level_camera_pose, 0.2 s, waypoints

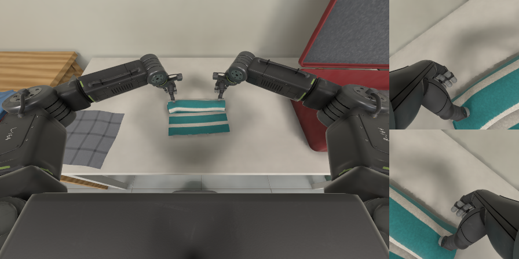R 109 470 456, -16 97 -20, -5 20 98, 50, tips 13 8 104, 18 71 105, 3 71 105, -10 71 102, -24 73 92. L -95 470 446, 18 97 -19, 4 -20 -98, 51, tips 12 -8 105, 18 -71 105, 3 -71 105, -11 -72 102, -23 -73 92. Base. Head 0 60. Camera 1285, 0 87 50, 100 0 0
R527617364484597480495520598050t500500500i500500500m500500500r500500500l500500500 L476618361518597481504480402051t500500500i500500500m500500500r500500500l500500500 B500500500 E500500

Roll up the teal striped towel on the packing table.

R527623365484596479495520598050m501500500r499499501 L476623362518596481505480402051t500499500i500499500l499501500 E496498
